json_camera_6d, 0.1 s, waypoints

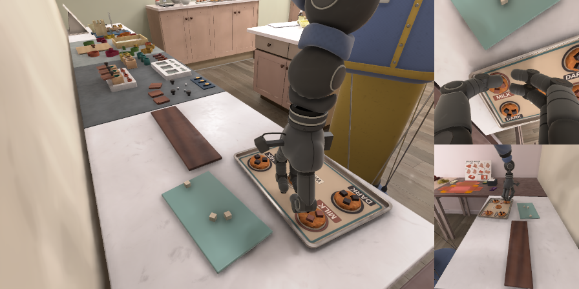R 159 108 504, 5 81 58, -1 -58 82, 12, tips 0 -18 159, 15 17 160, -15 16 160. Camera 1219, -5 -82 -58
{"arm": {"position": [0.159, 0.108, 0.504], "rotation": [-0.998, 0.053, 0.020, -0.014, -0.578, 0.816], "gripper": 0.012, "thumb": [0.000, -0.018, 0.159], "index": [0.015, 0.017, 0.160], "middle": [-0.015, 0.016, 0.160]}}

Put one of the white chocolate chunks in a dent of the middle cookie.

{"arm": {"position": [0.090, 0.114, 0.500], "rotation": [-0.988, 0.124, -0.090, -0.145, -0.565, 0.812], "gripper": 0.012, "thumb": [0.000, -0.018, 0.159], "index": [0.015, 0.017, 0.160], "middle": [-0.015, 0.016, 0.160]}}
